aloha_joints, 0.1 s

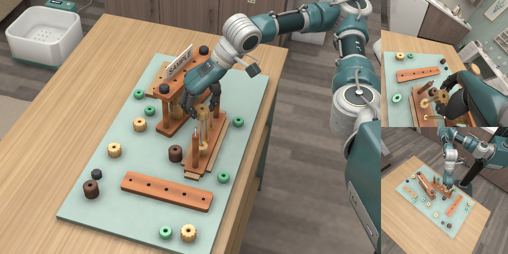R joints 83 114 -71 131 94 -61 9, 349 -375 199, 0 0 -100, 98 18 0, 33, tips 15 21 124, 24 69 126, 6 68 125, -10 43 56, -22 42 51. Torso joints 629. Base. Camera 553 494 1064, -14 -68 -72, -98 20 0
[1.450, 1.987, -1.244, 2.286, 1.648, -1.061, 0.156, 0.34, 0.015, 0.021, 0.124, 0.024, 0.069, 0.126, 0.006, 0.068, 0.125, -0.010, 0.043, 0.056, -0.022, 0.042, 0.051, 0.629, 0.000, 0.000, 0.000]

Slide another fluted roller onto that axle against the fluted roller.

[1.443, 1.990, -1.258, 2.289, 1.635, -1.043, 0.156, 0.18, 0.016, 0.032, 0.122, 0.023, 0.063, 0.125, 0.006, 0.062, 0.124, -0.010, 0.043, 0.056, -0.021, 0.042, 0.051, 0.629, 0.000, 0.000, 0.000]
